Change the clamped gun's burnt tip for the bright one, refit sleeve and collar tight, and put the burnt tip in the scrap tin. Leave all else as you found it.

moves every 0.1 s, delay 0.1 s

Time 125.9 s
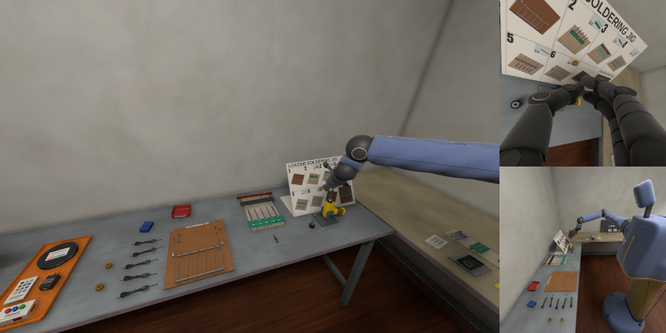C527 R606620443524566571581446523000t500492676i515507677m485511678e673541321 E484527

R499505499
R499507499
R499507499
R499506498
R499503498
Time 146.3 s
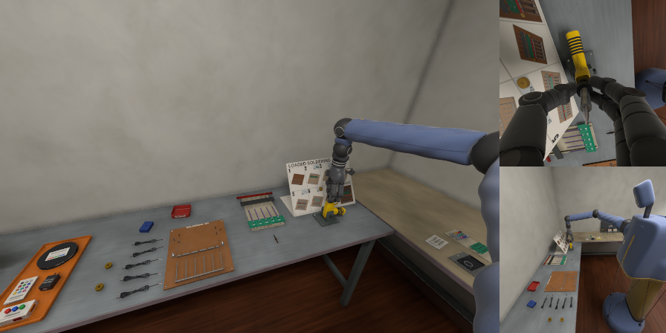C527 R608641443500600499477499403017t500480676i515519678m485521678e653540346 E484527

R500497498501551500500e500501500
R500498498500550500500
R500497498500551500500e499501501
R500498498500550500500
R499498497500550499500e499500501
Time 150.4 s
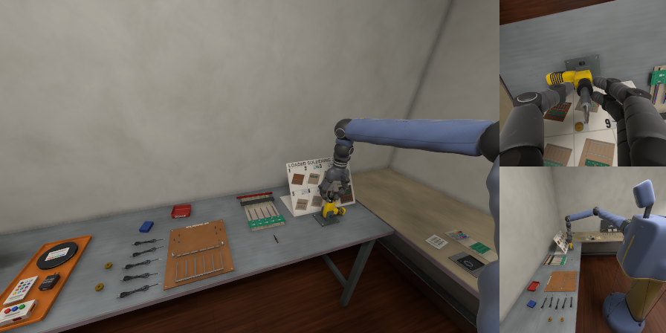C527 R609640442500600500402499478032t500472677i515527678m485526678e652531345 E484527

R499498500500450500500
R499498500500450500500
R498498500500450500500e494494504
R498498500500449500500
R498498499500449500500e493490503
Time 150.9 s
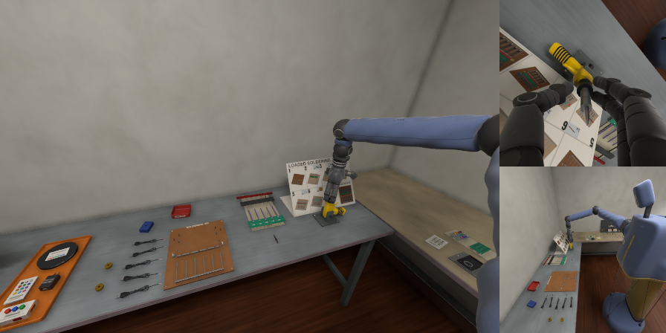C527 R608641443500600499458499409032t500472677i515527678m485526678e649527346 E484527

R498498499500450501500
R498497499500450500500
R498498499501450500500
R498498498501450500500e494492503
R499498497500449500500
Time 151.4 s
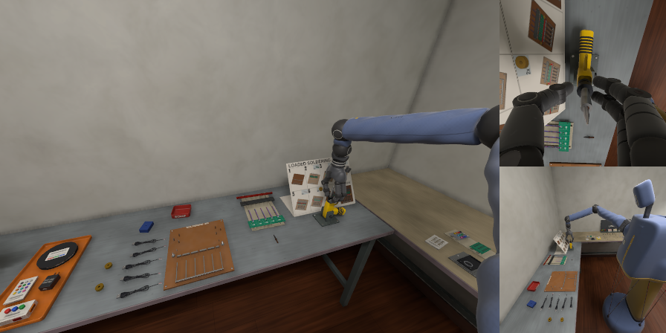C527 R608641443500600500546499411032t500472677i515527678m485526678e647522346 E484527

R498497498500448500500
R498499497500447500500e492490503
R498498497500448500500
R498497497500448500500
R499498497500449501500
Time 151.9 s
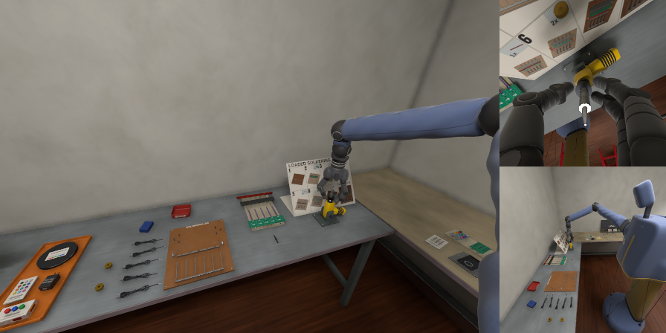C527 R607640442501600500599499485032t500472677i515527678m485526678e645516346 E484527

R500498497500452500500
R500498498500467500500
hold
hold
hold
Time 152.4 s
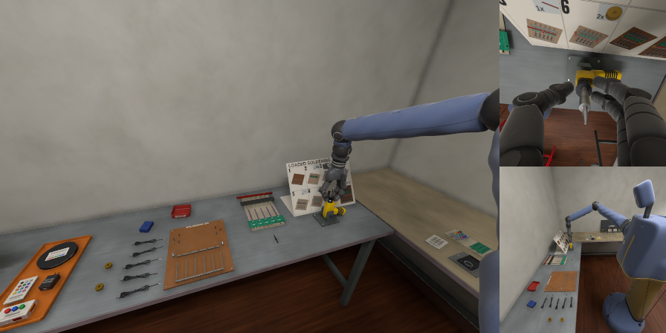C527 R607640442500600500595500531032t500472677i515527678m485526678e644513346 E484527

hold
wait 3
Rt500505500i500495500m500494500e502510503
R500499498500501500500
R500499498500502500500t500505500i500495500m500494500
R499498499500502500500t500502500i500495500m500494500
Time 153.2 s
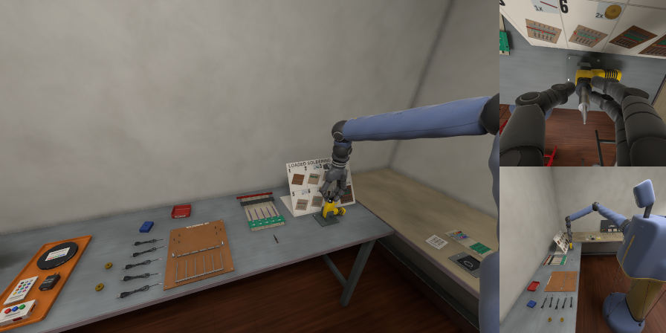C527 R607641442500600500595500530023t500476677i515522678m485521678e645516346 E484527

R498498499500503500500t500500499i500495500m500494500
R499498499500506500500i500495500m500498500
R499498499500512500500t500504499i500498499m500497499
R499498499500519500500t500509498i500495498m500494497
R499498499500532499500t500511497i500495497m500492497
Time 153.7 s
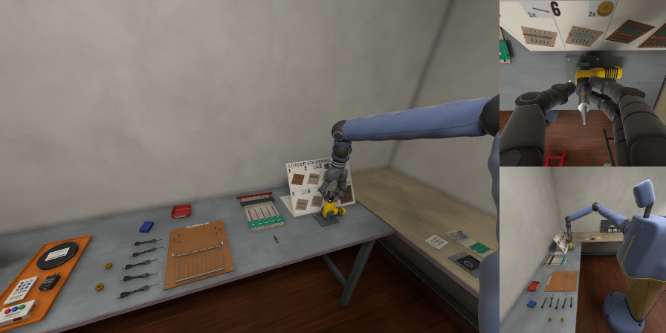C527 R607641442500600500599500513019t500477676i515519678m485518679e646517346 E484527

R499498500501544499500i500494498
R500498500501551500500t500510497i500493498m500491497
R501498500500552500500t500511496i500492497m500490496
R501498500500553500500t500513496i500491497m500489496e500511504
R501498501500552500500t500513495
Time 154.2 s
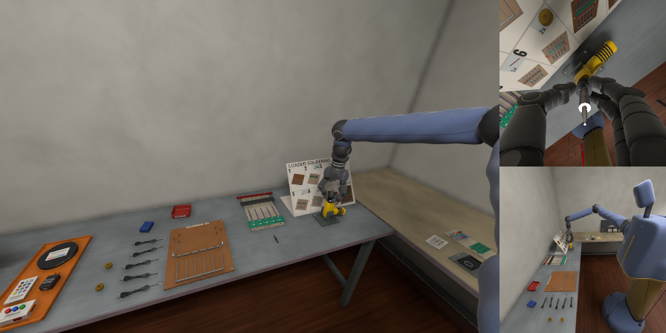C527 R607641443500600499574499432017t500478676i515518678m485518678e648523346 E484527

R501498500500551500500i500492497
R502498500500550499500
R502498499500550499500e500509503
R501498499500551500500
R501498499501550500500
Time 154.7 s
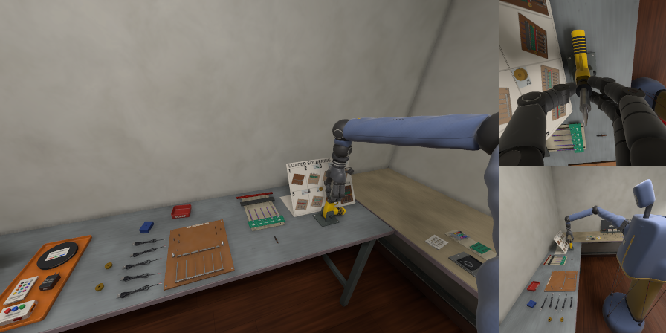C527 R608641443500600499492499400017t500479676i515518677m485519679e650528346 E484527

R501498498500551499500e501511502
R501498498500551499500
R501498498500551500500t500511496m500487495e500507502
R501498498500551500500
R501498498500550499500
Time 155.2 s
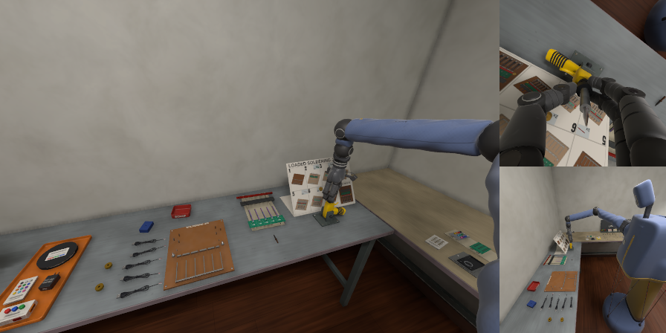C527 R609641442499600500416499446017t500480676i515518678m485520679e652532345 E484527

R500498498500551499500e501509501
R500498497500551500500
R500498497500550500500e501507501
R500498497500550500500
R500498497500550499500
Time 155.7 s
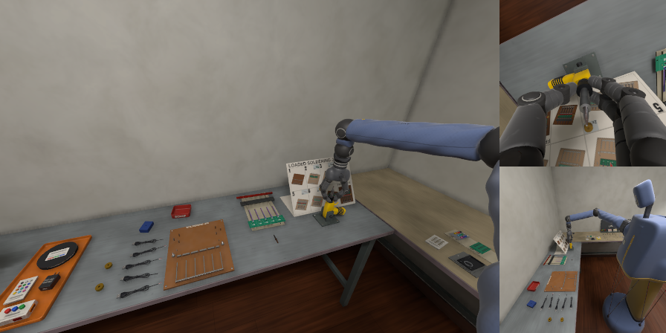C527 R609641442499600500406499533017t500480676i515518678m485520678e654536344 E484527

R499498498500551499500e499506502
R499498498500550500500
R499498498500551500500
R499498498500551500500e498505503
R499498498500550499500
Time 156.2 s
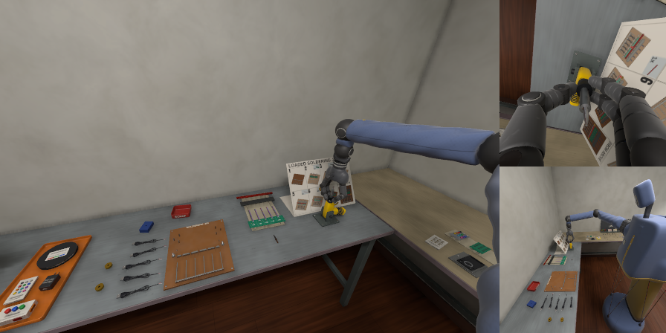C527 R608641441500600501469499595017t500480676i515518678m485519678e654539344 E484527

R499498498500550500500
R499498499500551500500
R499498499500551500500e497505504
R499498499500543500500
R499498498500525500500
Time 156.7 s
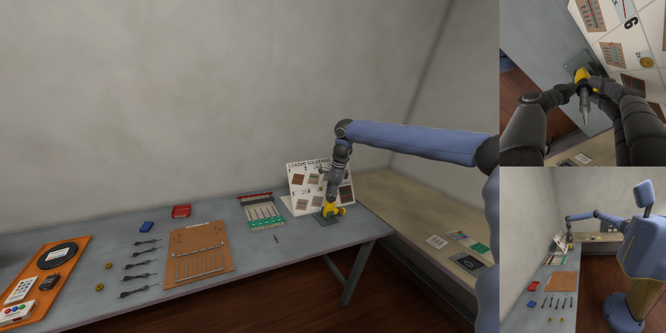C527 R607641442500600501552500585017t500479676i515518678m485519678e654541345 E484527

hold
R500498498
hold
Rt500506498i500495498m500492497
R500498498500497499500t500501500i500499500m500499500e496495503
R500498498500492499500t500499500i500501500m500501500e497495502
R500498497500485500500t500498500i500503500m500503500
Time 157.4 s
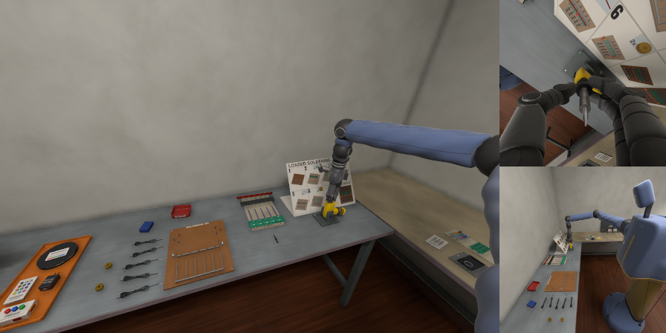C527 R607641442500600501556499583019t500478677i515519678m485520679e654540345 E484527

R501499497500475500500t500497500i500504500m500504500e498499502
R501498498500462500500t500495500i500505500m500506500
R500498499500453500500i500505500e497495502
R500498499500450500500
R500498499500450500500
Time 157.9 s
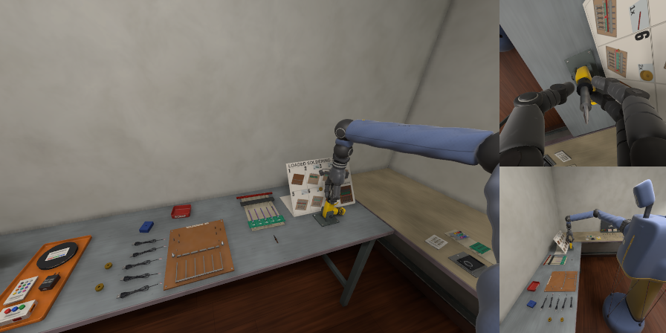C527 R608641441500600501499499600031t500473677i515526678m485526679e654538345 E484527

R501498498500450500500e497496502
R501498499500450500500
R500497500500450500500
R500498499500449500500e496495503
R500498500500449500500
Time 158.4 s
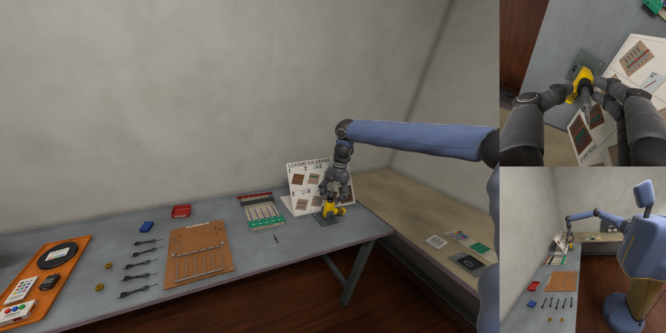C527 R609641442500600500420500561032t500472677i515527678m485527679e653535345 E484527

R500498500500450500500
R500499500500450500500e495494503
R500498500500450500500
R499497500500450500500
R499498500500449500500e494495504
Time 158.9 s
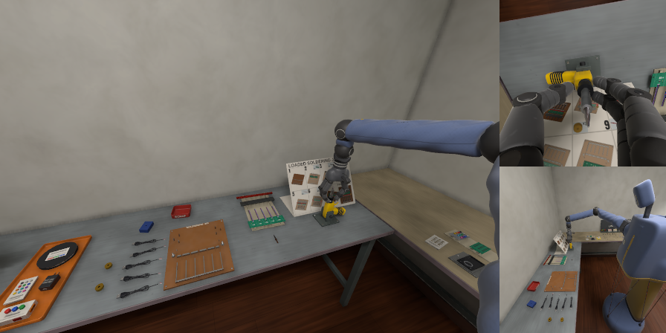C527 R609641442499600500403499475032t500472677i515527678m485527679e652531345 E484527

R499498500500449500500
R498497500501449500500
R498498499500450500500e494494504
R498499499500450500500
R498498500500449500500e493492504
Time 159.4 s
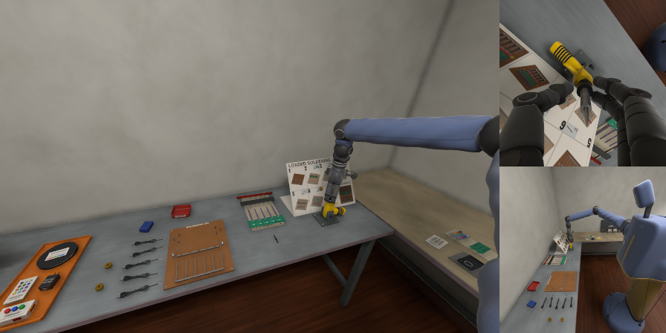C527 R608641443500600499461499408032t500472677i515527678m485527679e649527346 E484527

R498498499500450500500
R498497499500450500500e493490503
R498498498500449500500
R498497498500450500500
R498498497500449500500e494492502
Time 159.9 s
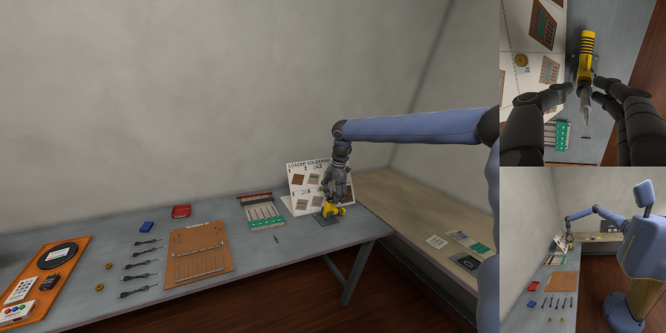C527 R608641443501600499549499413032t500472677i515527678m485527679e647522347 E484527

R498498498500448501500
R498498497500447501500e493489502
R499498498500447500500
R499498497500448500500
R499498497500449500500
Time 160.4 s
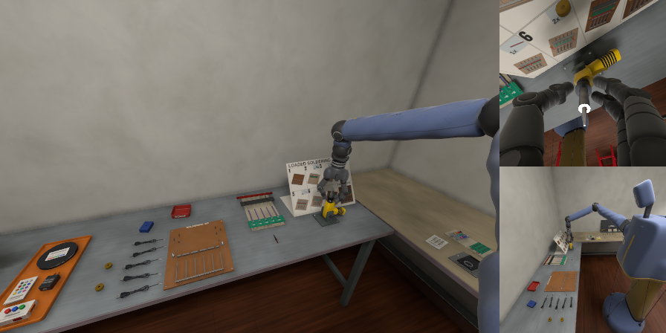C527 R607641442501600500599499488032t500472677i515527678m485527679e644516347 E484527

R499498498500462500500e499501501
R499498498500482500500
hold
hold
Rt500505500i500495500m500494499
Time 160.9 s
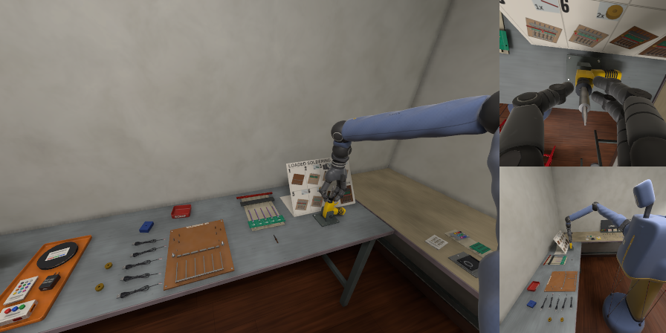C527 R607641442501600500595499532032t500472677i515527678m485527679e644515346 E484527

R499498498501501500500e502508502
R499498498501502500500t500505500i500495500m500494500e502509502
R500499498500503500500t500505500i500495500m500495500
R499498499500504500500t500501500i500495500m500495500
R499498499500506500500t500499500i500499500m500495500
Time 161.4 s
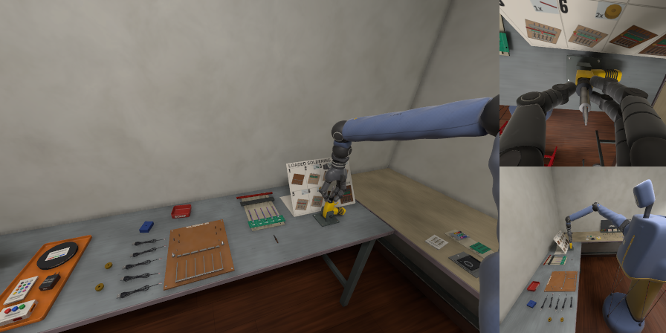C527 R607641442501600500596499529020t500478677i515521678m485520678e645516346 E484527

R499498499500511500500t500504499i500498499m500498499
R499498499500518500500t500510497i500495498m500495498
R499498500500533500500t500511496i500494498m500494497
R500498501500546500500
R501498501500551500500t500511496i500492497m500492497e501512504
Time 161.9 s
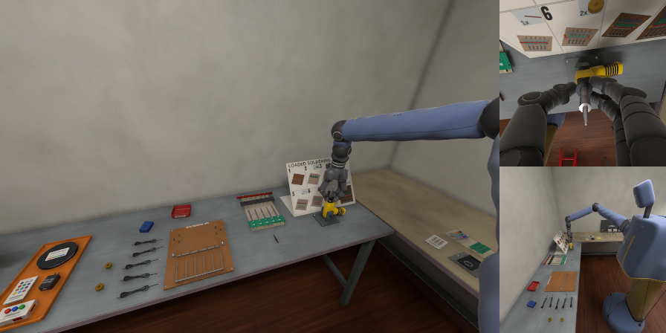C527 R607641442500600499600500491018t500479676i515520678m485519678e647520346 E484527

R501498501501552500500t500512496i500491497m500492497
R501498501501553499500t500513495i500491497m500491497
R501498500500552499500e501512503
R502498500500551500500
R502498500500550500500
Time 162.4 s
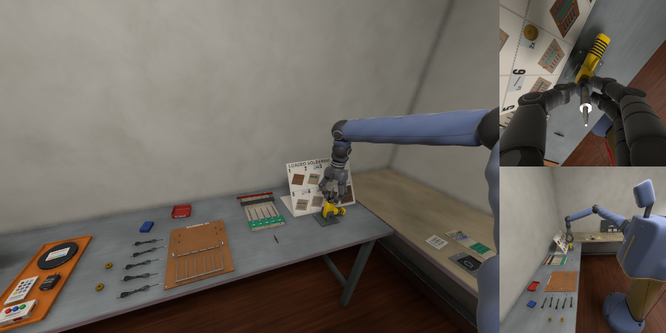C527 R607641443500600499553499415017t500479676i515520678m485518678e649526346 E484527

R503498499500551500500e501510502
R503498499500550499500
R502498499500551499500
R502498498500551499500
R503498497500551500500e502509501
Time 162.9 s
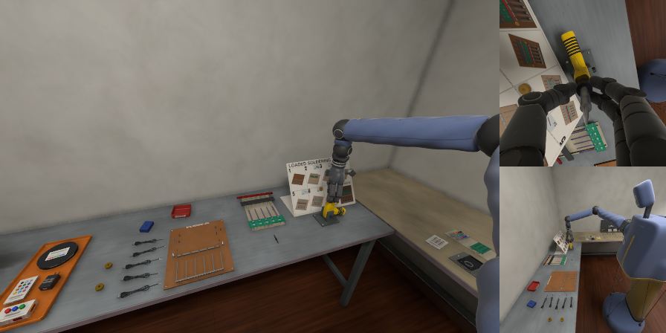C527 R608641443500600499465499406017t500480676i515520678m485519678e651530346 E484527

R502498497500551500500
R502498497500551499500
R502498496500551499500e501508501
R501498496500551499500e501508501
R500498496500551500500e502508500
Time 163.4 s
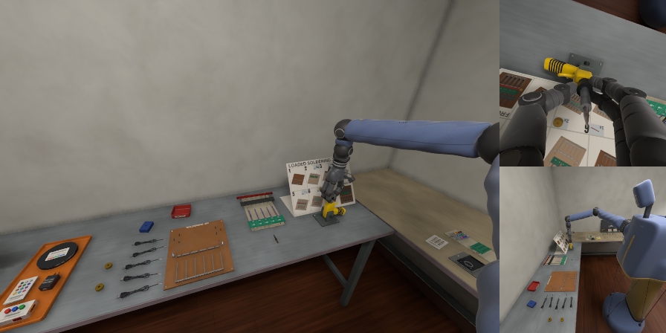C527 R609641442499600500404499471017t500480676i515520678m485519678e653534345 E484527

R500498496500550500500e501508501
R500498496500551500500e501508501
R499498496500551499500e500509502
R499498496500550499500e499506502
R498498497500550500500
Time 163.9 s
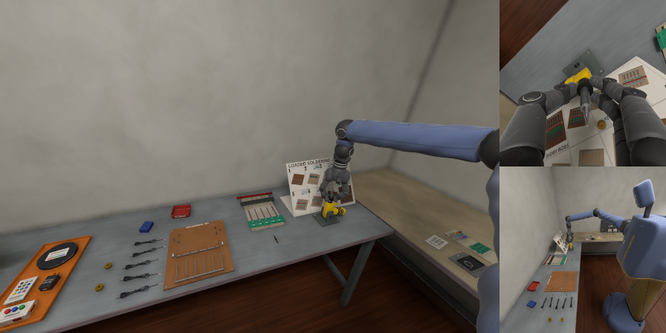C527 R609641442500600500418500557017t500480676i515520678m485519678e654537344 E484527

R498498497500551500500
R498498497500551500500
R498498498500550500500e497504504
R497498498500551500500
R497498499500550500500
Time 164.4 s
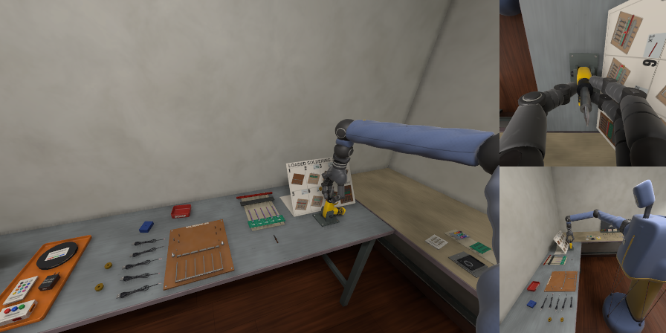C527 R608641441500600501495499600017t500480676i515520678m485519678e654539344 E484527

R498498499500551500500
R498498499500543500500e497504504
R498498500500525500500
hold
R499498499
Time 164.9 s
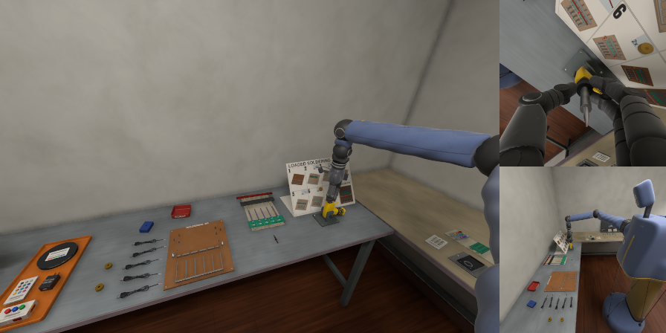C527 R607642442500600500559500581017t500480676i515520678m485519678e654541345 E484527

hold
R499498499500499500500t500507498i500493498m500494498
R499498499500497500500t500501500i500499500m500499500
R499498499500493500500t500499500i500501500m500501500e497496502
R499498499500485500500t500498500i500503500m500503500
R500498499500474500500t500497500i500504500m500504500
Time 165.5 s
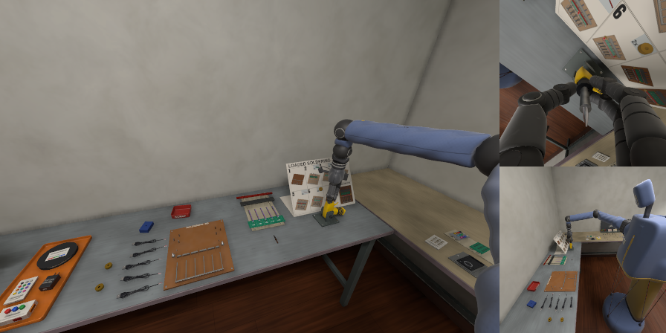C527 R607641442500600500553500585020t500478677i515522678m485520678e654540345 E484527

R500498498500462500500t500495500i500505500m500506500e499496500
R501498498500454500500t500495500
R501497498500450500500i500502500
R501498498500450500500
R501499499500450500500e497496502
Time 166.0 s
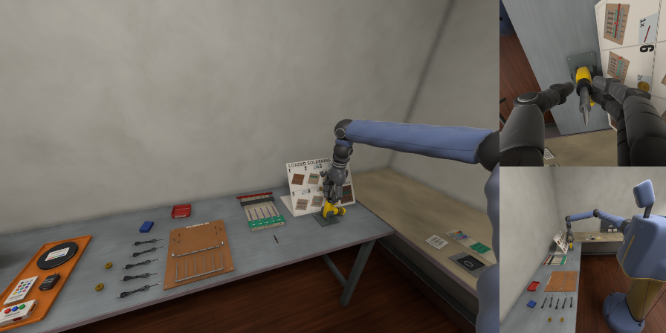C527 R608641441500600500481500598032t500472677i515527678m485527678e654538345 E484527

R501499499500450500500
R500497500500449500500
R500498499500450500500e496495503
R500498500500450500500
R500498500500450500500
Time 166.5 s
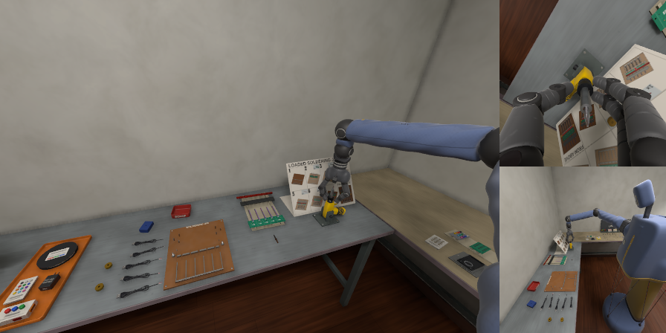C527 R609641442500600500411500545032t500472677i515527678m485527678e653534345 E484527

R500498500500450500500e495494503
R500498500500450500500
R499497500500450500500
R499498500500450500500e494494504
R499499500500450500500
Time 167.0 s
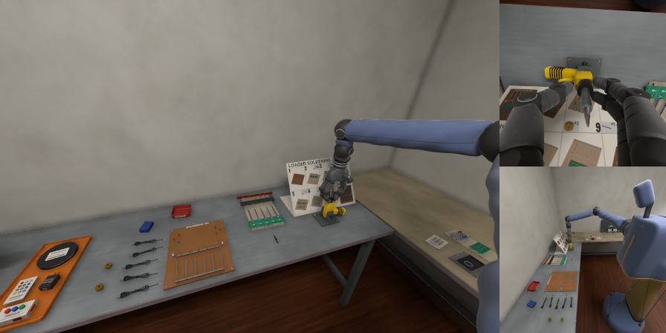C527 R609641442500600499410499457032t500472677i515527678m485527678e651531346 E484527

R498498500500450500500
R498498499500449500500e494492503
R498498499501450500500
R498497499501449500500
R498498499500450500500e493493504
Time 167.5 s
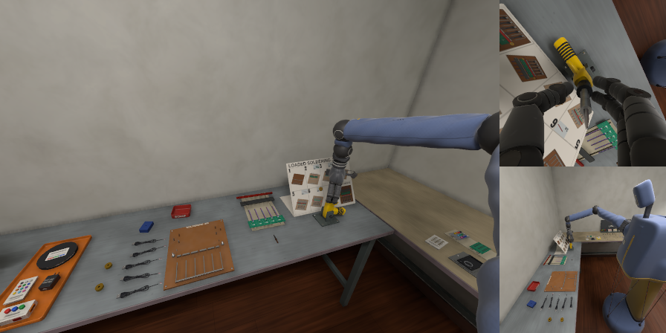C527 R608641443500600500479500402032t500472677i515527678m485527678e649526346 E484527

R498498499500450500500
R497498499500450500500
R498498498500449500500e493492504
R498498498500448500500
R498497497500448500500
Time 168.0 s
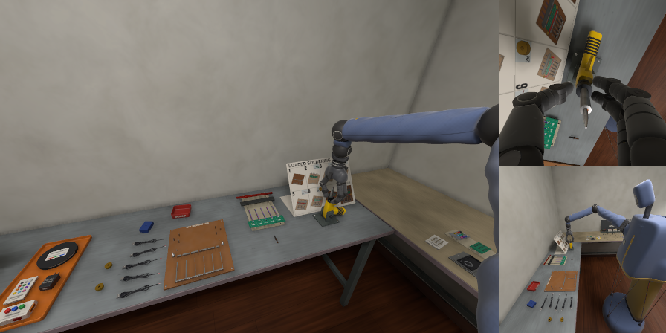C527 R608641443500600500564499423032t500472677i515527678m485527678e647521347 E484527

R498498496500448500500e493490502
R499498497500447500500e492488502
R499498498500448500500
R499498497500449500500
R499498498500463500500
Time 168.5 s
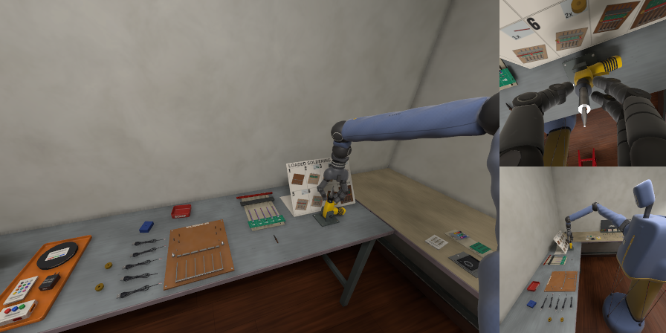C527 R607641442501600500600499506032t500472677i515527678m485527678e644514346 E484527

R500498498500481500500
hold
hold
Rt500501500i500499500m500498500e501507502
R499498498500501500500t500506500i500494500m500494500
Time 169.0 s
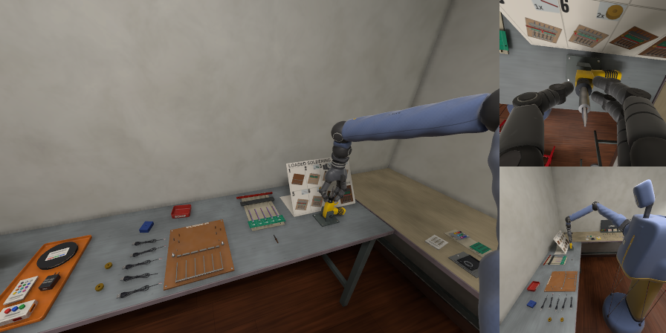C527 R607641442501600500595499532032t500472677i515527678m485527678e644514346 E484527

Re502511503
R499498499500502500500t500506500i500494500m500494500
R499499499500503500500t500501500i500494500m500494500
R499498499500504500500i500494500m500494500
R499498499500506500500t500503499i500498499m500499499
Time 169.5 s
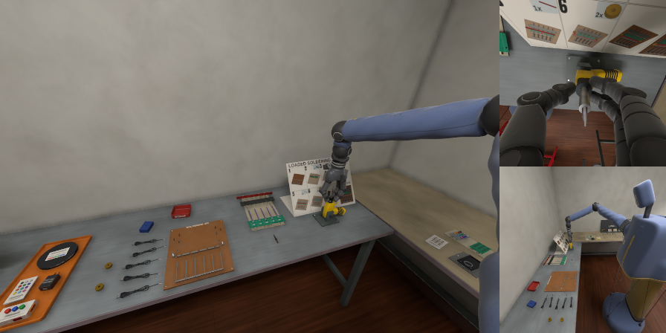C527 R607641442501600500596499529021t500477677i515520679m485519679e645517346 E484527

R499498499500511500500t500508497i500496498m500496498
R499498499500518500500t500513496i500493497m500493497
R499498499500532500500t500511496
R500498500500545500500
R501498500500552500500t500510496i500492497m500492497e501512504
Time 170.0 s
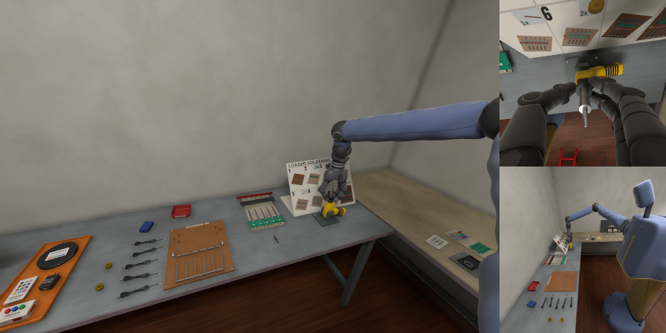C527 R607641442500600500600500492018t500479677i515519678m485519678e647520346 E484527

R500498500500554499500t500512496i500491497m500491497
R500498500500553499500t500513495m500490496
R500498500501551500500
R501498499501551500500e502511502
R501498499500550500500
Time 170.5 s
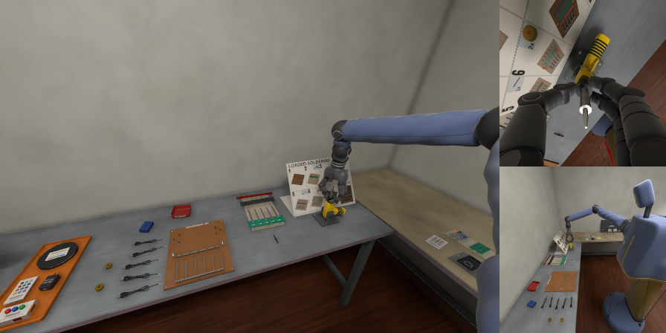C527 R608642443500600500552500414017t500479676i515518678m485519678e649526346 E484527

R501498499500550500500
R501498499500550499500e501510502
R501498499500550499500
R501498498500551500500
R501498498500551500500e502508500
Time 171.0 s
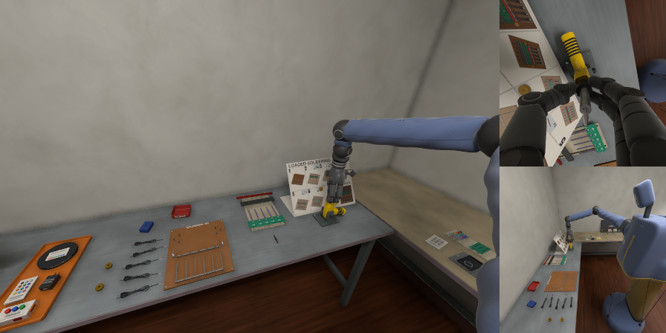C527 R608642443500600499465499406017t500480676i515518678m485520678e651531346 E484527

R501498498500551500500
R500498498500550499500
R500498498500550499500
R500498497500550500500e501507501
R500498497500551500500
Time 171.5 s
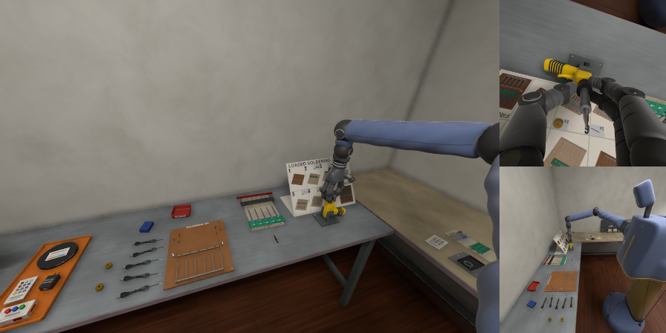C527 R609642442500600500404499470017t500480676i515518678m485520678e653534345 E484527

R500498497500551500500
R500498498500551499500t500511496m500487496e501507500
R499498498500550499500
R499498498500551499500
R499498498500551500500e500508502
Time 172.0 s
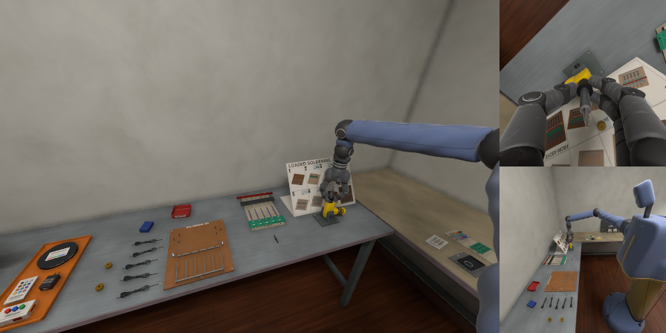C527 R609641442500600500418500557017t500480676i515519678m485520678e654538345 E484527

R499498498500550500500
R499498498500551500500e498505503
R499498498500551499500
R499498498500551499500
R499498499500550500500e498505503
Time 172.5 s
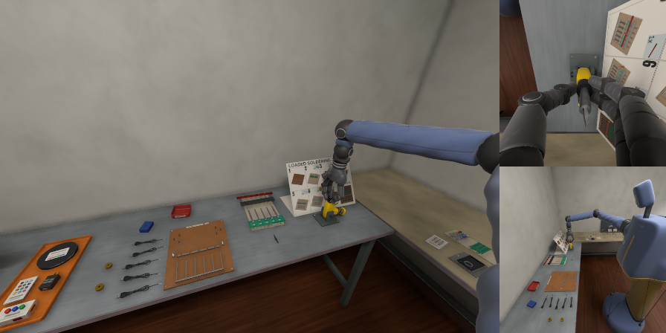C527 R608641441500600500495500600017t500480676i515519678m485520678e654540345 E484527

R499498499500550500500
R499498499500543500500
R499498498500524500500
R500498498
R500498498500501499500
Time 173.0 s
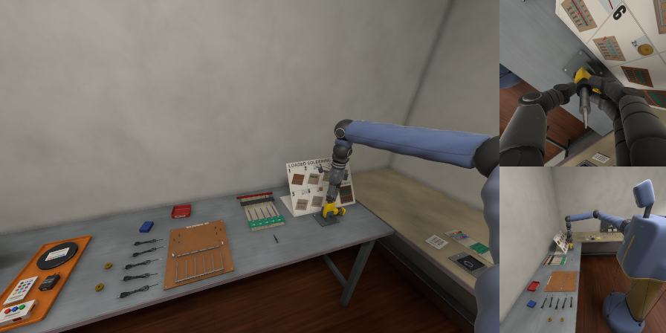C527 R607642442500600500558500581017t500480676i515518678m485519678e654542345 E484527

hold
hold
R499498499500500500500
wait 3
R499498499500500500500
hold
hold
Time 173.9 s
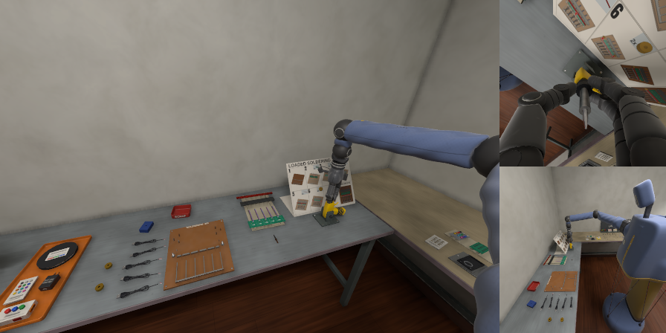C527 R607642442500600500559499581017t500479676i515518678m485519678e654542346 E484527

hold
R500498498500497500500t500509497i500493498m500491497
R500498497500494500500t500504499i500497499m500496499e499496500
R500498497500487500500t500499500i500501500m500501500
R500498497500479500500t500498500i500502500m500502500
R501499498500466500500t500497500i500503500m500503500
R501498498500455500500t500496500i500503500m500504500e498495501
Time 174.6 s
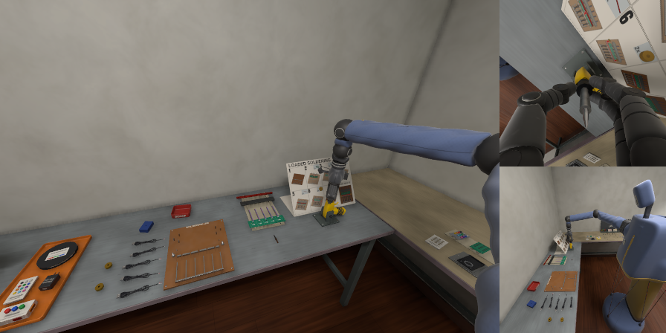C527 R608641441500600500538499592022t500477677i515521679m485522679e654540345 E484527

R501498498500450500500t500495500i500506500m500506500
R500497498500450500500i500506499m500504500
R500498498500449500500i500503500
R501498499500450500500i500501500e497495502
R501498500500450500500
